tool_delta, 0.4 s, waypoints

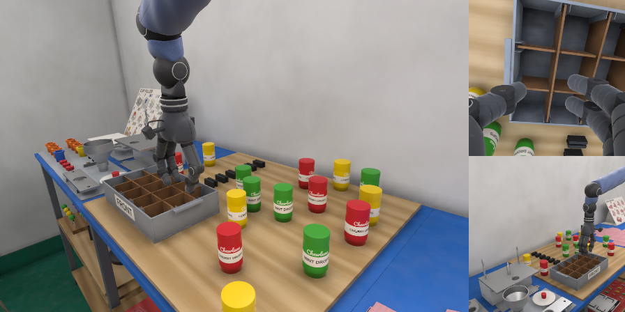R -148 273 644, -5 100 5, -72 -7 69, 50, tips 0 -37 176, 15 35 178, -15 36 178. Base. Camera 388, -2 32 95, 100 5 0

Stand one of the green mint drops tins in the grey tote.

R414434475504502450504t500498500i500502500m500502500 B500500500
